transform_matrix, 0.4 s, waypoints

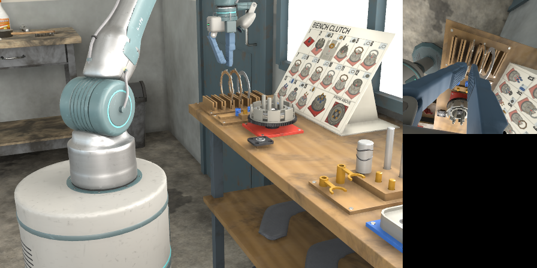R 572 323 142, 0 -2 -100, 98 -20 0, 8. Base. Camera -291 -1059 437, 46 83 -31, 87 -49 -3
matrix: 0.197 0.980 0.001 0.572 0.980 -0.197 -0.020 0.323 -0.019 0.005 -1.000 0.142; gripper: 0.008
base: 0.000 0.000 0.000

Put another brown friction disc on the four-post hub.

matrix: 0.196 0.981 0.002 0.571 0.981 -0.196 -0.016 0.322 -0.016 0.005 -1.000 0.104; gripper: 0.009
